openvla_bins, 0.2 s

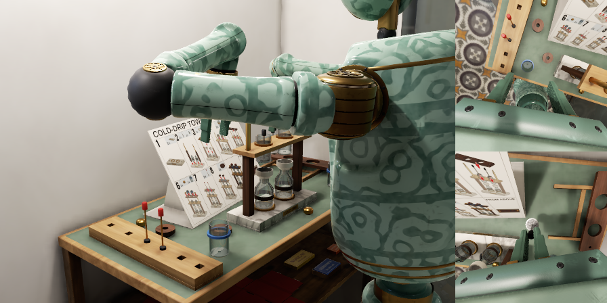R 155 -82 1595, -14 93 34, 38 -27 89, 11. L -30 -42 1088, -12 92 37, 56 -24 79, 65. Base. Camera 564, -2 -96 -27

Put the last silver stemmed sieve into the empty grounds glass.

130 104 100 126 137 128 1 128 128 128 128 128 128 150 128 128 128
